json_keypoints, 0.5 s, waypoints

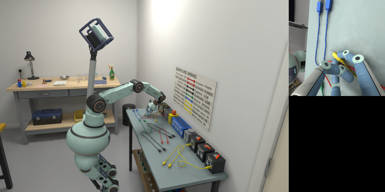R 464 321 22, -53 23 -82, 75 -32 -58, 18, tips 0 28 101, 13 2 146, -11 1 144. Base. Camera -11 -1343 795, 25 92 -32, 97 -25 3
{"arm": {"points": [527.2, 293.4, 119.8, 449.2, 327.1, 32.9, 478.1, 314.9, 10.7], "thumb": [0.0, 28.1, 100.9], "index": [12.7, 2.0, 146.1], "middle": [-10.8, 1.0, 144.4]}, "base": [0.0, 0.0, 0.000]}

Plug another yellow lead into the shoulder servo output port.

{"arm": {"points": [557.6, 221.3, 282.4, 507.8, 290.1, 196.8, 518.7, 275.5, 181.9], "thumb": [0.0, 28.0, 100.9], "index": [-4.5, 0.0, 137.4], "middle": [5.9, -0.6, 136.3]}}
